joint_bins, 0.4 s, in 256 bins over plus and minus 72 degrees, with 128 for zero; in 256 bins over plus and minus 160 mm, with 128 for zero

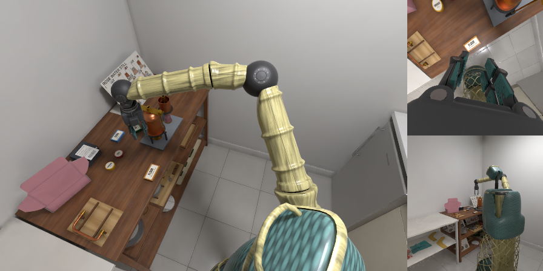R joints 134 23 50 85 132 79 69, 806 -102 363, 0 0 -100, -44 -90 0, 38. Torso joints 593. Base. Camera 177 140 1091, 43 -45 -78, -73 -68 -1

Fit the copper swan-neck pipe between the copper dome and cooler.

128 128 128 128 128 128 128 86 128 128 128 129
